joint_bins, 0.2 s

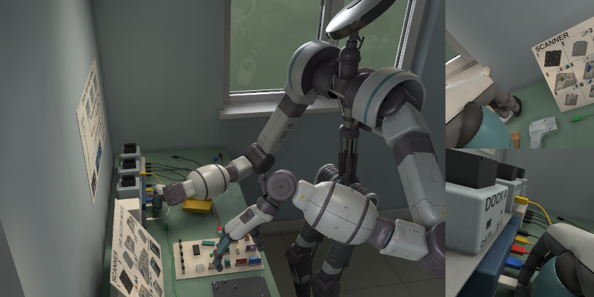R joints 22 16 -12 78 -34 -96 121, 633 -465 738, 27 -31 -91, -36 -91 20, 0, tips 23 47 134, 27 69 136, 9 55 93. L joints 42 57 -38 123 41 -81 48, 604 273 1053, 0 0 -100, -100 0 0, 119, tips 21 14 152, 30 -130 154, 6 -130 154. Torso joints 569. Base. Camera 1069 1059 1911, -40 -78 -49, -89 46 1

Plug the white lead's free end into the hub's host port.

130 127 128 126 128 129 128 0 129 139 122 130 118 122 128 127 125 128 128 128 128 128 128 128 255 128 128 128 128 128 128 128 128 128 128 128 128 128
